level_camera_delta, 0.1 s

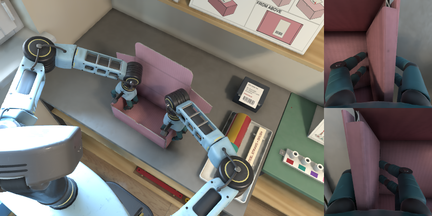R 95 913 379, 3 99 -15, -83 11 54, 3, tips 18 -12 129, 19 7 128, -19 7 127, -19 -12 130. L -128 912 533, -27 96 5, -78 -25 57, 40, tips 19 23 131, 19 -33 131, -19 -36 130, -19 22 131. Base. Camera 940, 5 88 48, 100 -5 0

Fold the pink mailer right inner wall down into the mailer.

R500499500500500502497t500519490i500472481m500476483r500531480 L500502500499500500491t500500500i500510500m500484500r500500500 B500500500
